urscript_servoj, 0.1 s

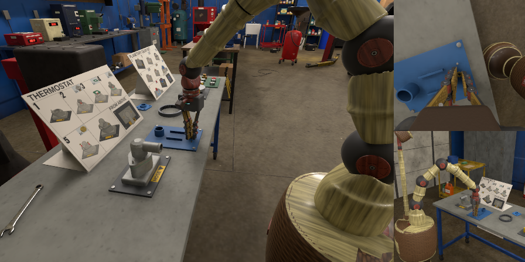R joints 10 18 21 94 0 46 75, 594 -102 868, -1 0 -100, -100 -9 1, 12. Torso joints 119. Camera 172 529 1325, 46 -73 -50, -85 -53 0
servoj([0.1780, 0.3217, 0.3744, 1.6486, -0.0062, 0.8021, 1.3023])
rq_move(232)
set_torso([0.119])

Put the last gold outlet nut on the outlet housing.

servoj([0.1779, 0.3035, 0.3616, 1.6486, -0.0060, 0.8321, 1.3021])
rq_move(254)
